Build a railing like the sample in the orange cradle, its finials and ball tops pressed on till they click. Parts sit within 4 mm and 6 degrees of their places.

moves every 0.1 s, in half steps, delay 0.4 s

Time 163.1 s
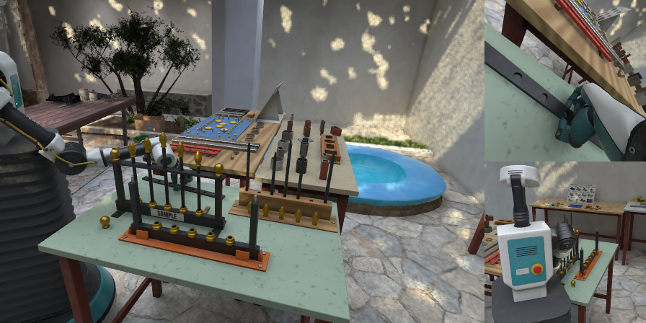C523 R440650529509600498536498593013t518527608i517565609m506544564r491541557l478541552e353599482

R499466502
R497474501
R497478501
hold
R497488501
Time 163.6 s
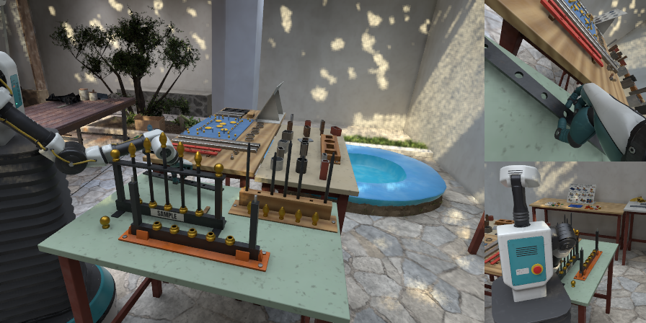C523 R440642529510600498537498593013t519527608i517565608m506545563r490542556l478542551e353599483

hold
hold
hold
Rt500522487r500501500
hold
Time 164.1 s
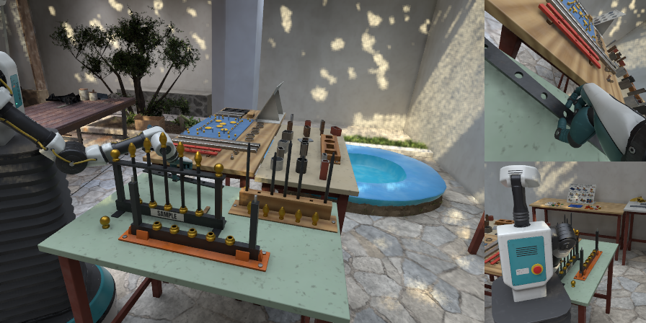C523 R440640529510600498536498593013t519527608i517565608m506545562r490542556l478542551e353599483

hold
R497488501
R497484501
R497478501
R497472501
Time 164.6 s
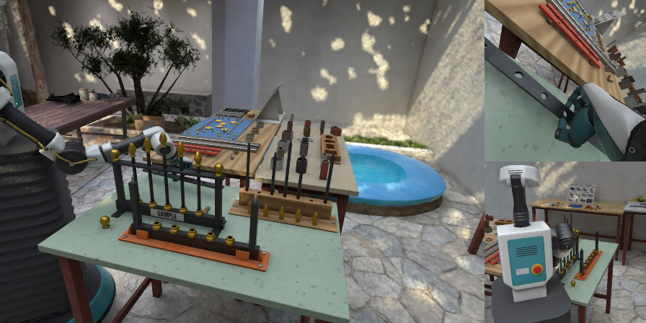C523 R440640529510600498536498593013t519527608i517565608m506545562r490543556l478542551e353599483

R497460501
R497448501
R497434501
R496420501
R495406502500502500500
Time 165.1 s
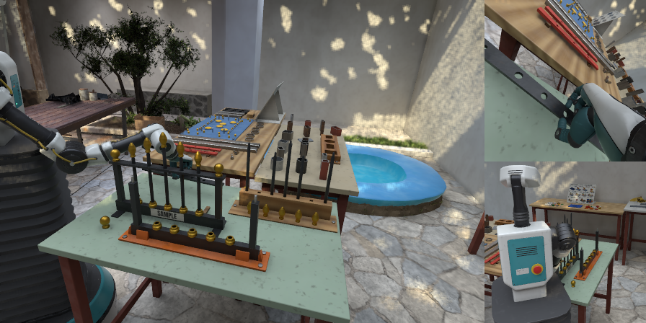C523 R440636529510600498536498593013t519527608i517565608m506545562r490543556l478542551e353598484

R493396502
R490388503499504502500
R488384504499504502500
R483384505500506500500
R484386503498506499500
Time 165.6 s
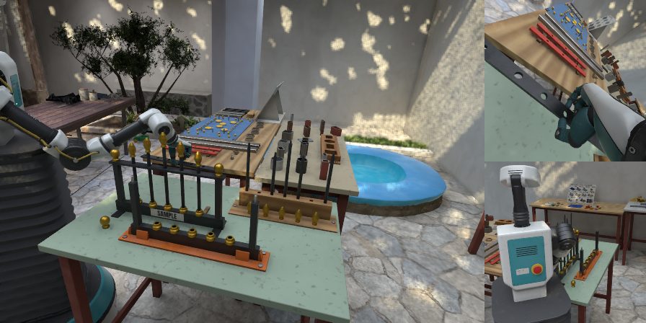C523 R439619529510600498537498593013t519527608i517565608m506545562r490543556l478542551e355596486

R487394500497506501500
R492400497499504502500
R503406492t499522487
R514410484
R530414477498498499500
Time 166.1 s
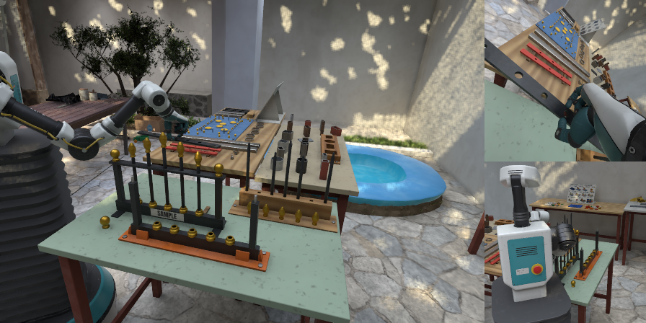C523 R436592530509600497541499591013t518527608i517565608m506545562r490543556l478542551e360589492

R541414468498494499500
R550416463500494500500
R552420455500496500500
R551426455
R545434457
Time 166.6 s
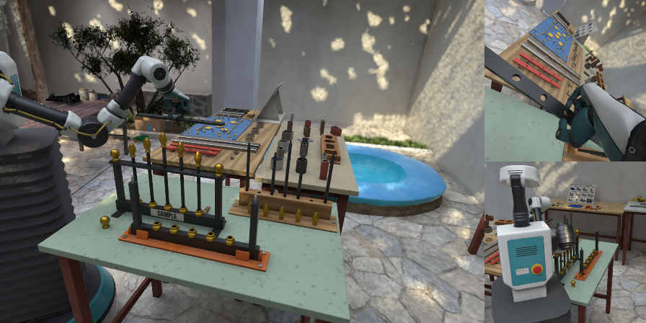C523 R440571526509600497542499591013t517527608i517565609m506545562r490543556l478542551e370577493

R535448464
R526460469501502498500
R516472478
R509480486500504500500
R502488494500502500500
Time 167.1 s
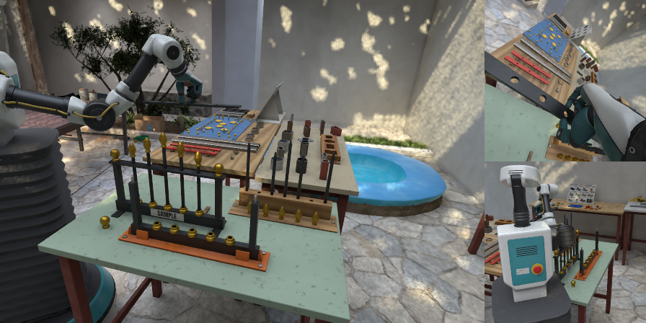C523 R454555515508600497539500592013t516527608i517565609m506545562r490543556l478542551e383559484

hold
hold
hold
B499499500
B496495502
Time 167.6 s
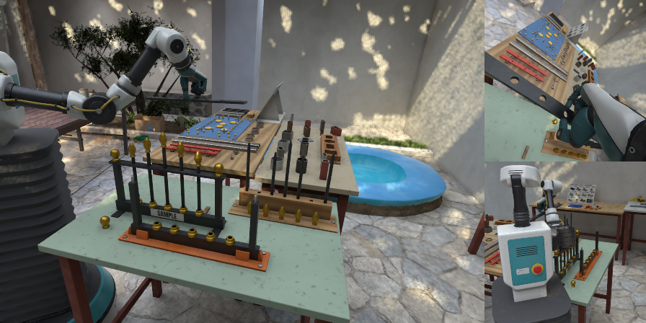C523 R458551511508600497541500591013t516527608i517565609m506545562r490543556l478542551e387553480

B492490504
B487485507
R494490494 B482480509
B478475511
B475471512
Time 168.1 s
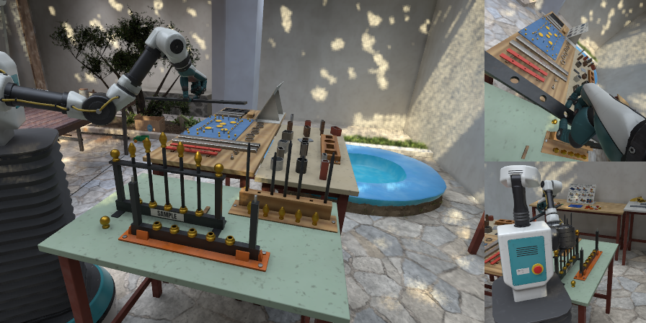C523 R457551510508600497540500592013t516527608i517565609m506545562r490543556l478542551e386553479

B472467514
B470464515
B468462516
B466460517
B465459518
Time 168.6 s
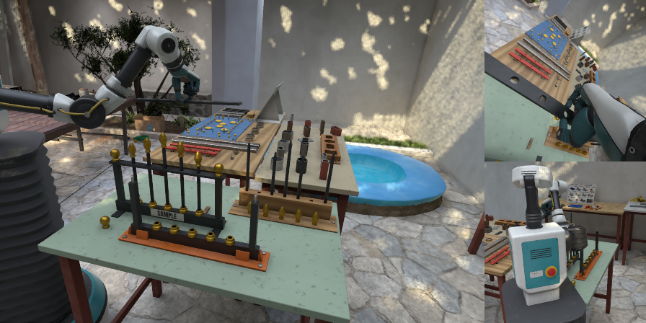C523 R452551500509600497537500593013t516527608i517565609m506545562r490543556l478542551e383553469

B466459518
B466460517
B467461516
B469464515
B471466515
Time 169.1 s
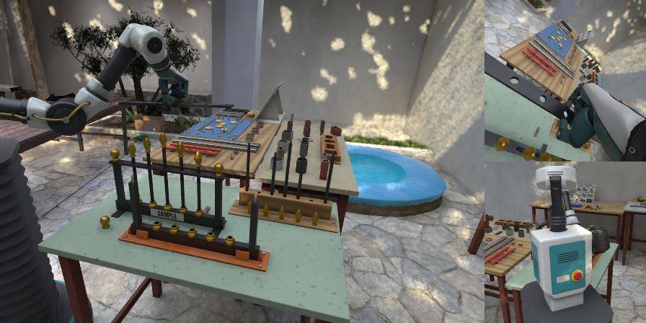C523 R444551485509600498531500595013t516527608i517565609m506545562r490543556l478542551e377553450

B474470513
B477473511
B481478509
B486483508
B490488506
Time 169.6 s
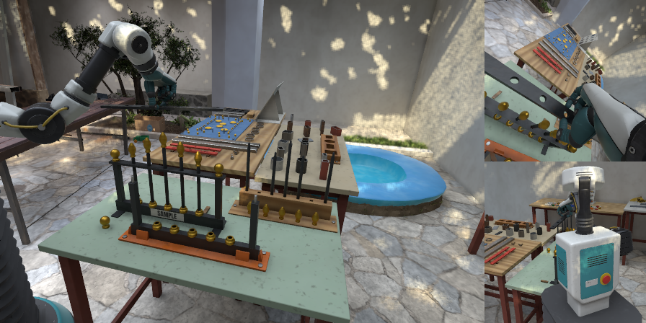C523 R438551470509600498526499597013t516527608i517565609m506545562r490543556l478542551e373553431

B494493503
B497495502
B498490504
B496480509
B494470513
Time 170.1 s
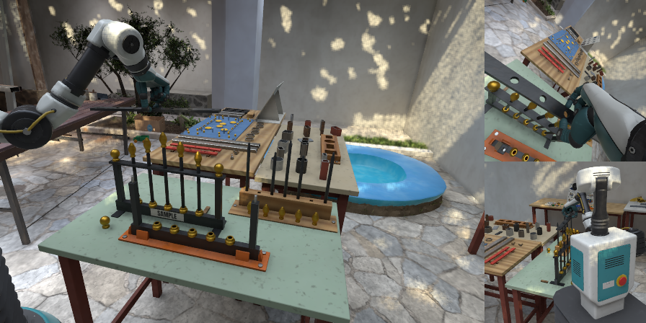C523 R435551463509600498523500597013t516527608i517565609m506545562r490543556l478542551e371553421

B492461516
B491456518
B490454520
B490456520
B491461517
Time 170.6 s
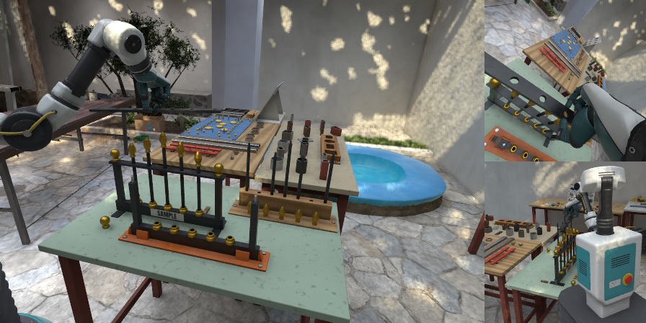C523 R437551459509600498520500598013t516527608i517565609m506545562r490543556l478542551e374553415

B493468514
B495477510
Rt503522487i505478487 B498488505
hold
hold
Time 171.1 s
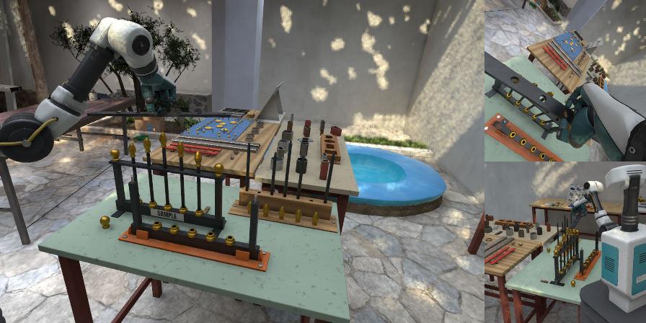C523 R444551448509600499514499599013t516527608i517565609m506545562r490543556l478542551e382553401

hold
hold
hold
hold
hold
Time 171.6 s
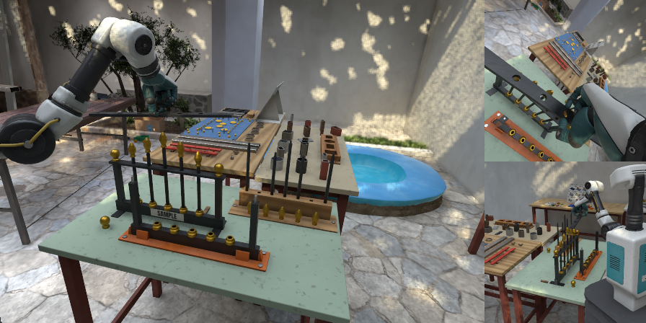C523 R444551448509600499513500599013t517527608i517565609m506545562r490543556l478542551e385553398

hold
hold
hold
R500496494
R509500488
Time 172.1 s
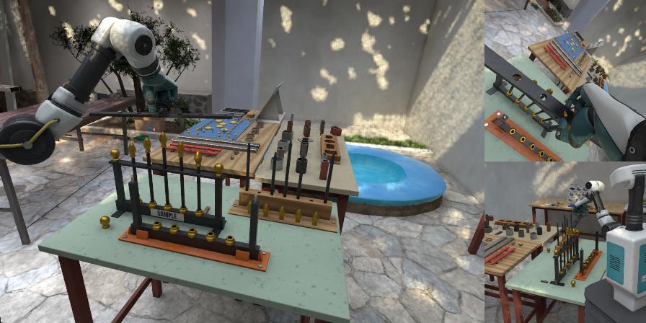C523 R445551447509600499513500599013t517527608i517565609m506545562r490543556l478542551e385553398

R518510481500502500500
R528518476
R539534468
R548544462501502498500
R553556460
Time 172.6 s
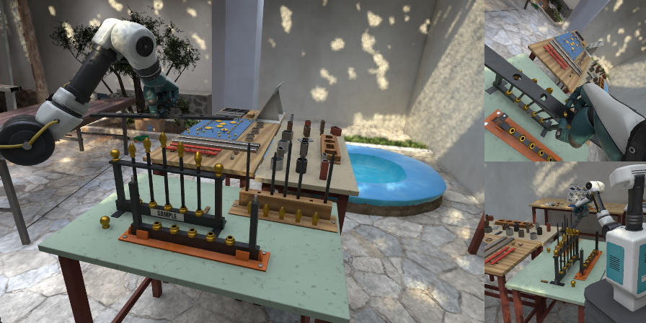C523 R446552446509600499513500599013t517527608i517565609m506545562r490543556l478542551e386553397

R555562460501502498500
R548562467
R539554474501502498500
R528542482501504498500
R517532487
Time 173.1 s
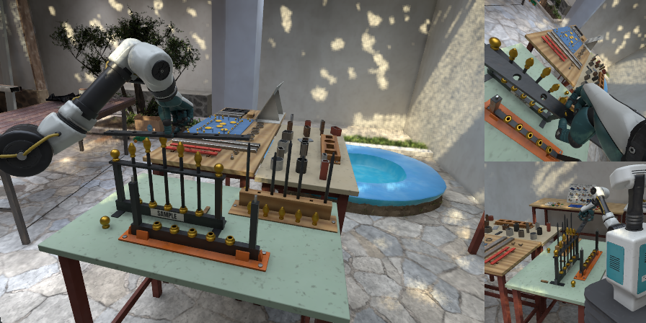C523 R458564437509600499514499599013t518527608i517565609m506545562r490543556l478542551e390556389

R506518494
R501508496
R499500497503500499500
hold
R496492499
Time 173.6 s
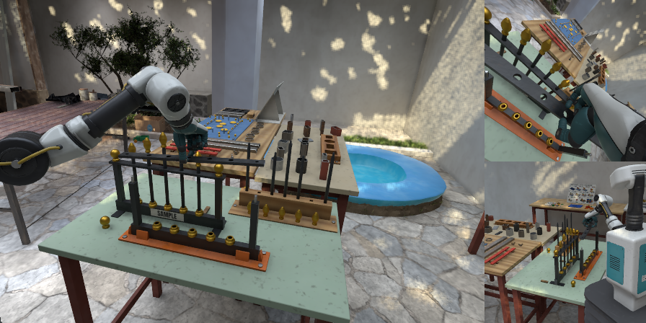C523 R467578432509600499517499599013t518527608i517565609m506545562r490543556l478542551e392558384

hold
hold
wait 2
Rt500522486i505479486
hold
hold
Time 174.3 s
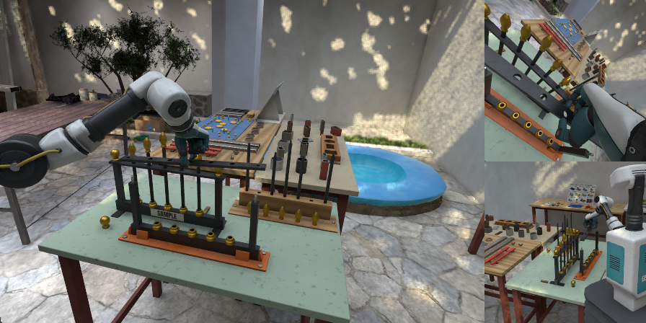C523 R468580431510600500517498599013t518527608i517565609m506545562r490543556l478542551e392559383

R494490500
hold
hold
hold
R494496500500502500500
R494502498
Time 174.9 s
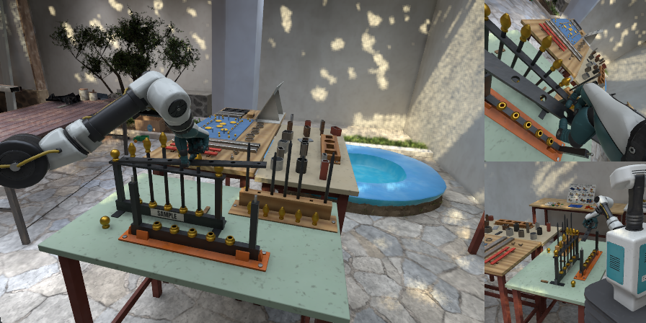C523 R468580431510600500517498599013t516527608i517565609m506545562r490543556l478542551e392559383

R494508498500504500500
R494512498500504500500
R494518500500506500500
R494520500500506500500
R494520498498506499500
R494514498501506498500
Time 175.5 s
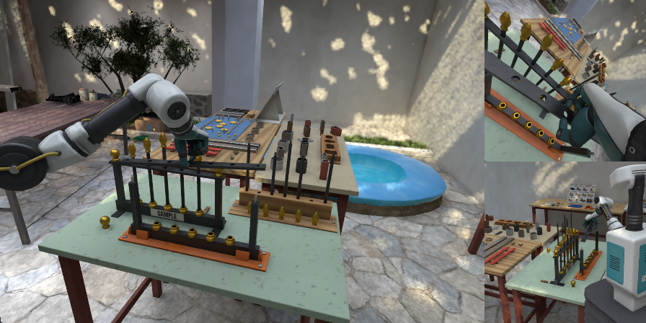C523 R468581431510600500518498598013t516528608i517565609m506545562r490543556l478542551e391561382

R494510500500506500500
R494504500
R496498501
R496496499
hold
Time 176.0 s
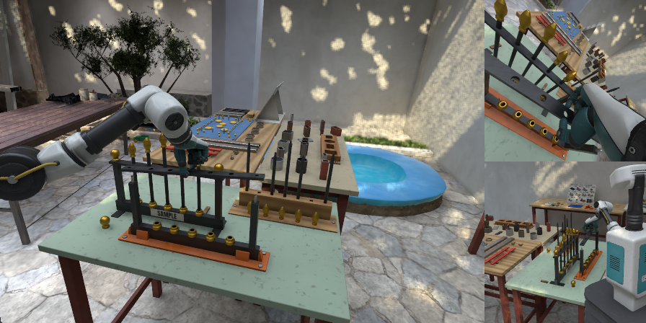C523 R467588431510600500523498597013t516528608i517565609m506545562r490543556l478542551e389566381

hold
hold
hold
hold
R496494501
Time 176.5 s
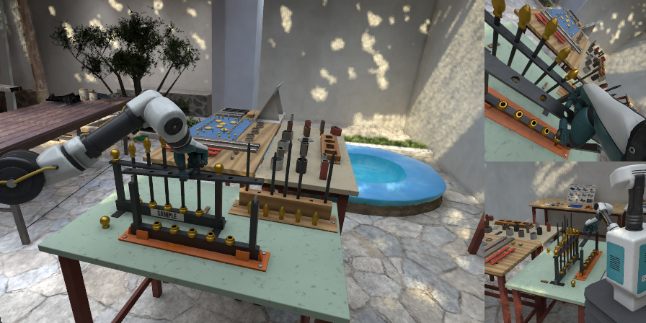C523 R467590431509600499524498597013t516528608i517565609m506545562r490543556l478542551e389567381

R496496501
R496500501
R496502501501502498500
R496506499
R496508499
R498508499
R496510501
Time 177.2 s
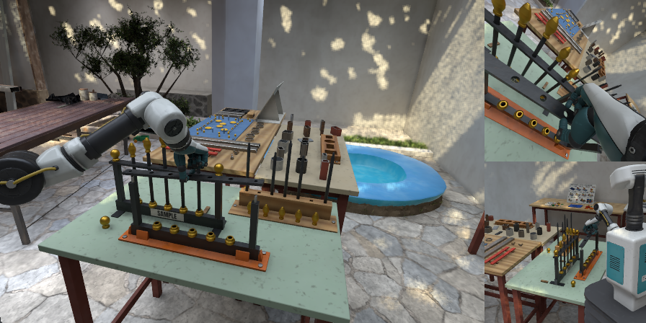C523 R467591431509600499525498597013t516528608i517565609m506545562r490543556l478542551e389568381

R496508501
R496506501
R496502501500500500500
R496500501
hold
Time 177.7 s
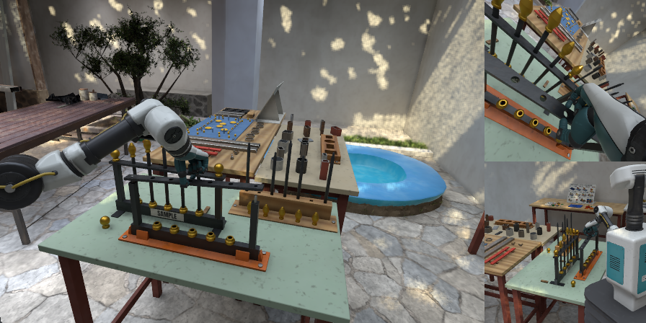C523 R468595431510600499525498597013t516528608i517565609m506545562r490543556l478542551e388570380

R496494499
hold
hold
hold
R496492501
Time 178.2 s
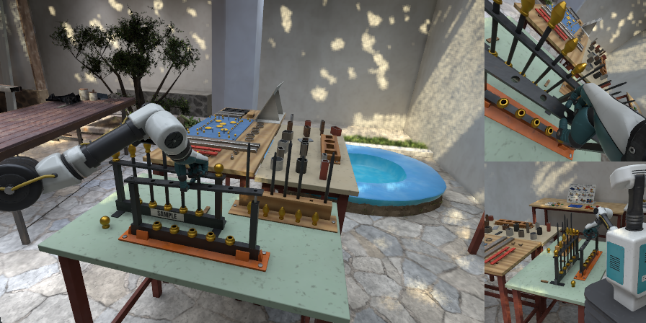C523 R468598431510600499525498597013t516528608i517565609m506545562r490543556l478542551e388571380

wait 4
R496492499
R496496499
R496500499
R496502501
R496502501
R496502501
R496502501
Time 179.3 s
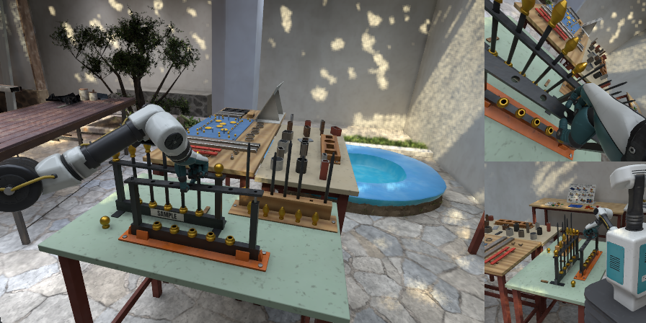C523 R468598431510600499525498597013t516528608i517565609m506545562r490543556l478542551e388571380

R496502501
hold
R496496499
hold
R496492501
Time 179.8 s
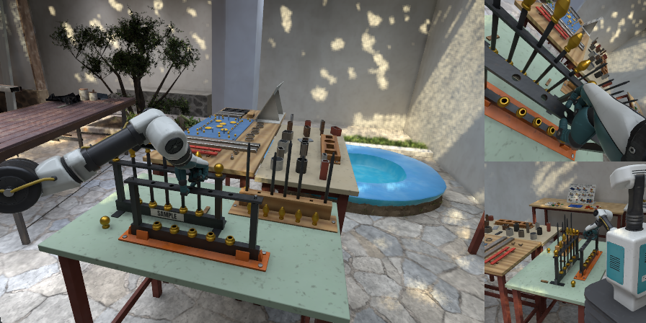C523 R468601431509600499525498597013t516528608i517565609m506545562r490543556l478542551e387572380

Rt502521487
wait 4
R496492499t502520490i504480487
R496496499t501509495i502490495
Rt500499500i499500500
R496494501t498497500i497503500
R496482501t499495501i499505500
R496472499t499489500i499513499m500499504r500499502l500499501
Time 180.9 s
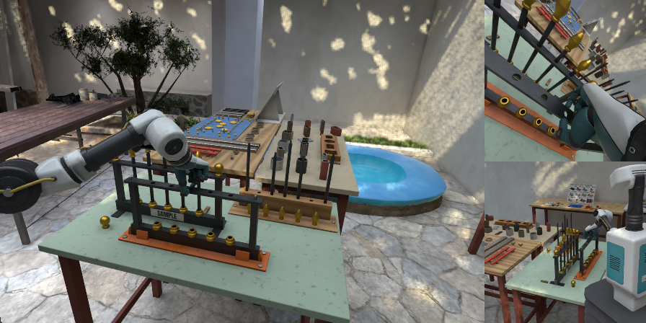C523 R468601431509600499525498597013t517528608i518565609m506545562r490543556l478542551e387572380

R496466499t499489500i499512499m500499506r500500504l501497503
R496468499t499493499i499508498r500499504l501498506
Rt500498499i500502499m500500506r500498506l500499504
R498488499m500500506r500498505l500500502
Ri500499500m500499505r500500503l500500502
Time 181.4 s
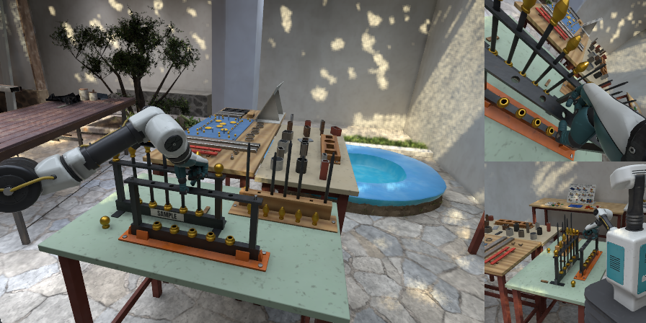C523 R467599431510600500525498597021t516522608i517571609m506545563r490543556l478542551e388571380

Rr500500502
Rr500500502
Rl500500502
hold
R496498501
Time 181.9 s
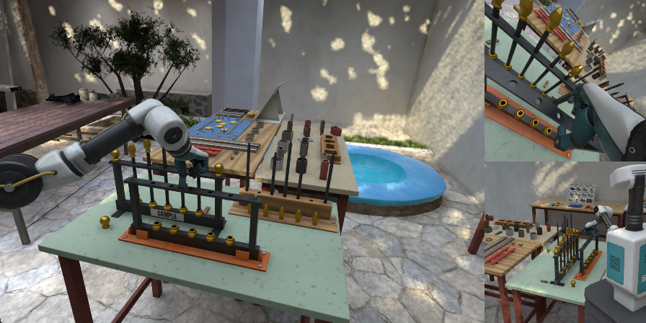C523 R468595431510600499525498597031t516515607i516579608m506544573r490541564l478540556e388569380

R497498501
Rl501499501
hold
hold
Rt500500501i500501502m500500501
Rt501496508i500507510m499501512
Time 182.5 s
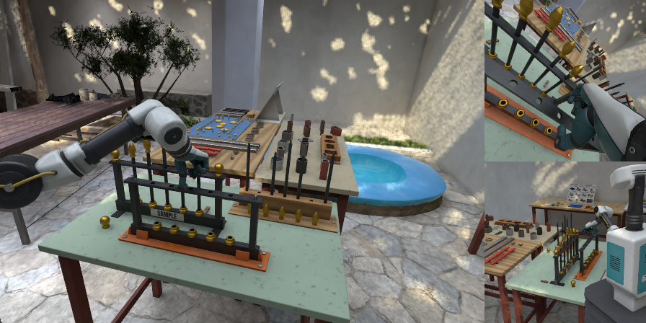C523 R468595431510600499525498597031t516515607i516578608m506543574r490541566l478540559e388569380

Rt503487515i502517516m498513534
Rt499478515i505523514m499544548
Rt500478508i507518506m501558538
Rt499486502i506506502m502550518
Rt499494499i504503499m502527502
Rt499497499
hold
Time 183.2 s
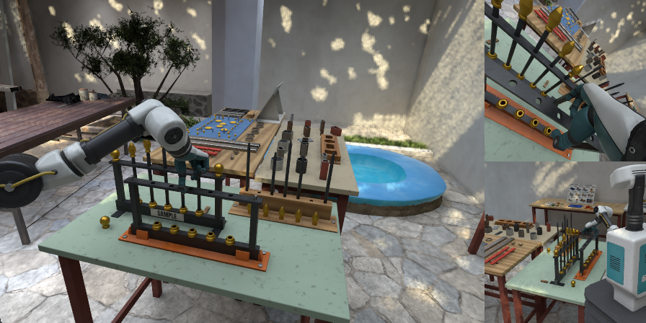C523 R468595431510600499525498597057t518503622i517596624m505555608r490541566l479539560e388569381

Ri500503499
hold
hold
hold
hold
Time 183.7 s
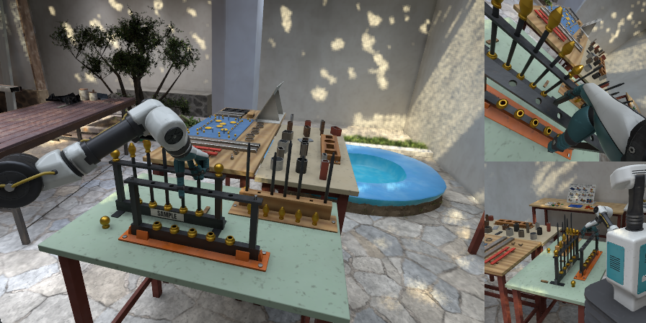C523 R468595431510600499525498597096t515488623i524602625m507606625r490541566l479539560e388569381

hold
R488480493500502500500t500504501i500497500m500497500
R476462485500504500500t500518502i500488501m500488500
R462444469499508502500m500488500
R452438455499508502500t500515501m500488500
R444438437499508502500t500511500i500493499m500488500
R440444425499508502500t500506499i500490499m500488500
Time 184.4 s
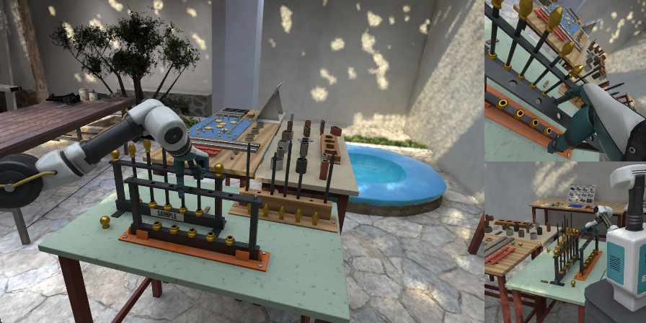C523 R467594431509600499526498597096t515488623i523604625m507605625r490541566l479539560e388570380

R442452419499506504500t500504500i500490500m500495500
R447462423499504504500i500495500m500496500
R456472435t500503500i500499500m500499500
R467482452499502504500t500509500i500498500m500496500r500500498l500501498
R482488474t500503500m500498500r500499500l500500499
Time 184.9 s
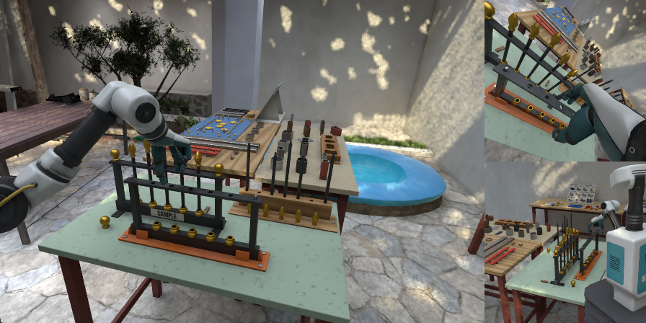C523 R456581418509600498532498595061t515510624i523587625m506586625r490541566l479539560e387578369

Rt500498500i500499500m500499500r500500501l500500501
R496496501500500500500i500501500m500501500l500500501
hold
hold
hold
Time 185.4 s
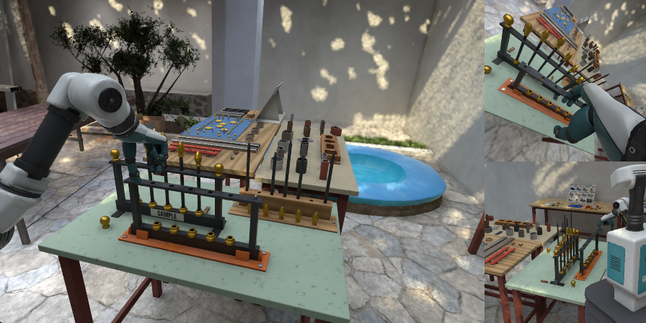C523 R447575404507600497535500594049t516517624i523581625m506581625r490540565l479539559e388580351

B499499504
B495495515
B489490531
B484485547
B480481559
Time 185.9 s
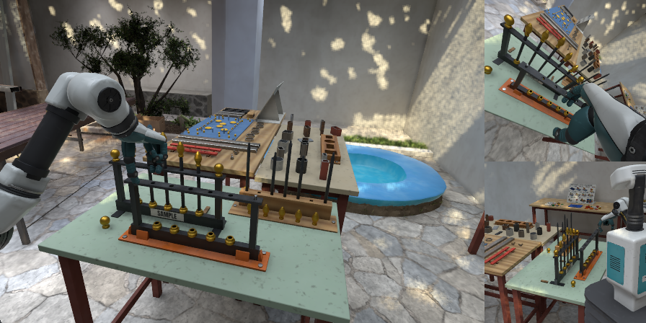C523 R446575404507600497535500594055t515512624i523582625m506582625r490541566l479539560e388580350

B477478568
B476476573
B476476573
B477477569
B480480561
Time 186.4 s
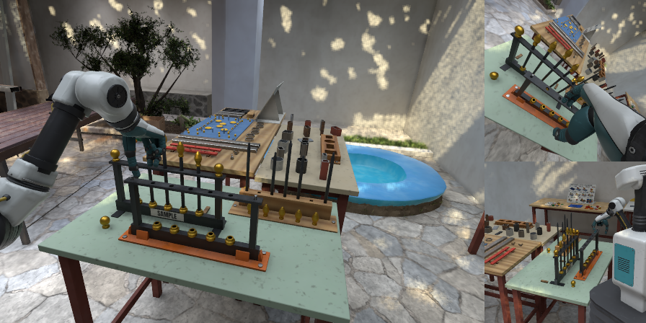C523 R442575415508600498523500597055t515512624i523582625m506582625r490541566l479539560e390580354

B484485548
B489490533
B494495517
hold
hold
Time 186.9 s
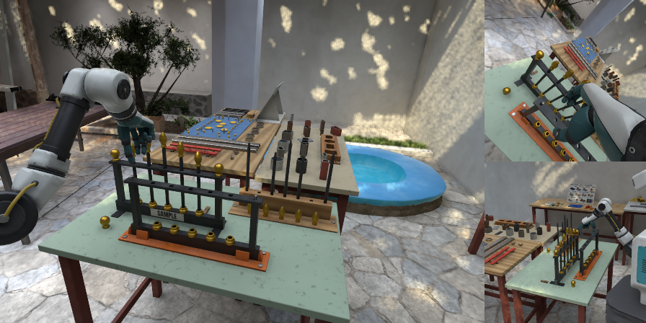C523 R429575436508600500499500600055t515512624i523582625m506582625r490541566l479539560e393580365

hold
hold
hold
hold
hold
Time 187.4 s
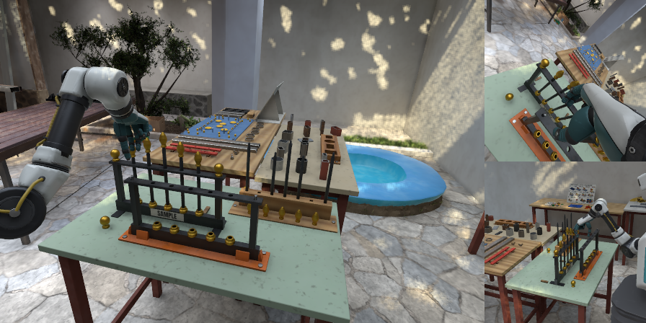C523 R424575441508600501492500600055t515512624i523582625m506582625r490541566l479539560e393580368

hold
R485512501500502500500
R473530505
R456550510500504500500
R444562514499506502500
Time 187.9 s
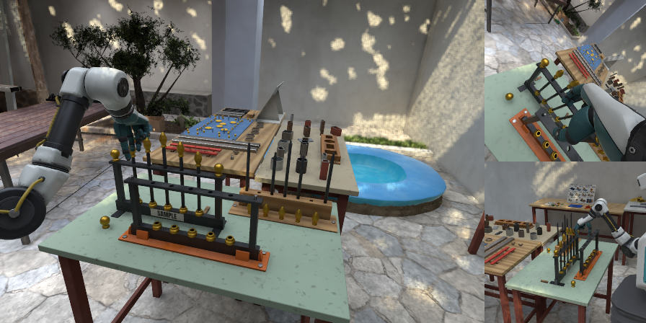C523 R425575441508600501493500600055t515512624i523582625m506582625r490541566l479539560e394580368

R434574517499508502500
R433582520499508502500
R434584525501510503500
R437586528501510504500
R442588530501510504500
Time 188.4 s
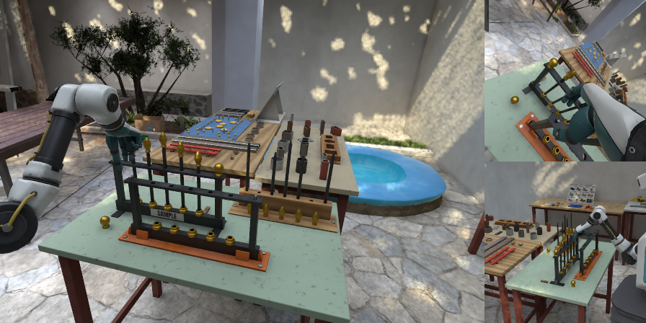C523 R416586443507600500496500600055t515512624i523582625m506582625r490541566l479539560e387588367

R449590530501510504500
R451596525501510504500
R456592516501510504500
R459584506499508502500
R467568503499506502500
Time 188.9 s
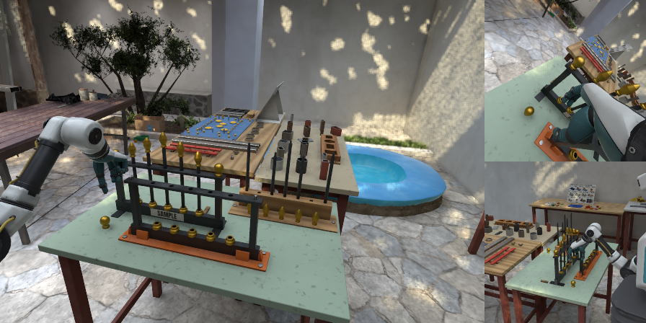C523 R400609450503600500505500600055t515512624i523582625m506582625r490541566l479539560e366603370

R475548499500504500500
R485530499
R492518499
R496508499
hold
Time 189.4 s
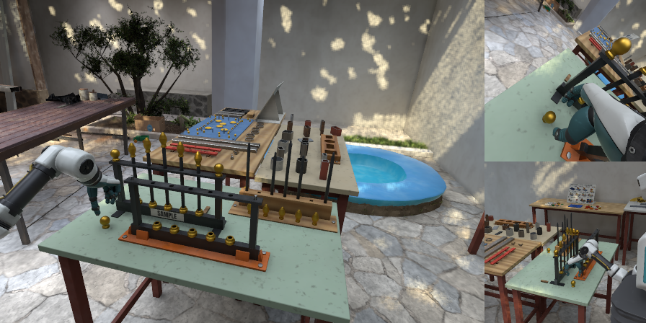C523 R391630453500600500512500599055t515512624i523582625m506582625r490541566l479539560e349610369

hold
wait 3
R497506501t500505500i500495500m500495500
R497516503
R497526503502500501500t500505500i500495500m500495500
R497526501t500504500i500495500m500495500
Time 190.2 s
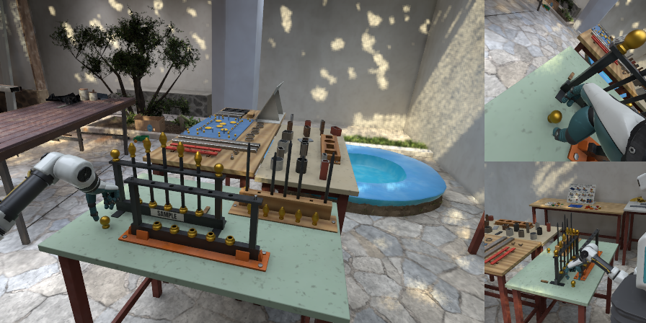C523 R390634453500600500512500599055t515512624i523582625m506582625r490541566l479539560e346611367

R498522499t500504500i500495500m500495500
R498516499t499504500i500495500m500495500
R498508499t499504500i500495500m500495500
Rt500504500i500495500m500495500
Rt500504500i500495500m500495500
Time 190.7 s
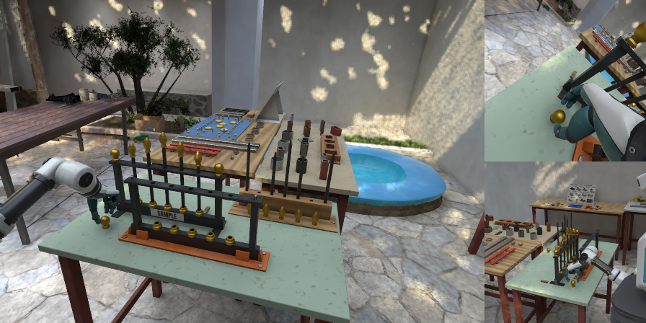C523 R390639454500600501512499599044t516517624i523576625m506576625r490541566l479539560e345611366

Rt500504500i500495500m500495500
Rt500505500i500495500m500495500
Rt500505500i500495500m500499500
Rt500506499i500497499m500497499r500500499
Rt502520494i499491497m499491496r500500497l500500498
